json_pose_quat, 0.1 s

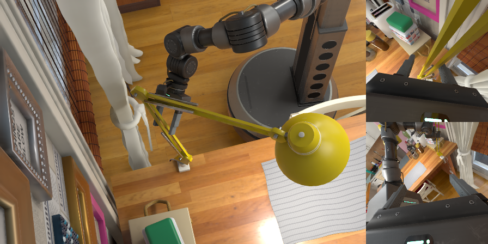R 314 -2 1506, 10 85 -51, 88 -32 -36, 110. L 580 588 1243, 38 67 -63, 66 -68 -32, 60. Camera 514 1389 2977, 0 -42 -91, -99 11 -5
{"right": {"position": [0.314, -0.002, 1.506], "rotation": [0.400, -0.757, -0.426, -0.292], "gripper": 0.110}, "left": {"position": [0.580, 0.588, 1.243], "rotation": [0.290, -0.860, -0.278, -0.314], "gripper": 0.060}}

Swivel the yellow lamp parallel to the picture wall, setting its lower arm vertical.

{"right": {"position": [0.313, -0.004, 1.506]}, "left": {"position": [0.581, 0.592, 1.241], "rotation": [0.290, -0.860, -0.277, -0.316]}}
